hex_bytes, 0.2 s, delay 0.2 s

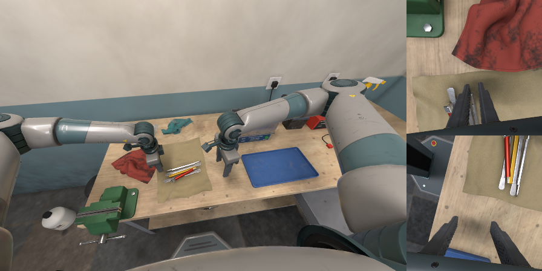R 87 556 305, 1 100 -1, -30 1 95, 70. L -220 630 339, 0 100 -1, -31 1 95, 17. Base. Head -8 48. Camera 1578, 0 75 67, 100 0 0

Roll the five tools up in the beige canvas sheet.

80080080080080080074170B74D7A47FE7FB76CCCF800800800800800
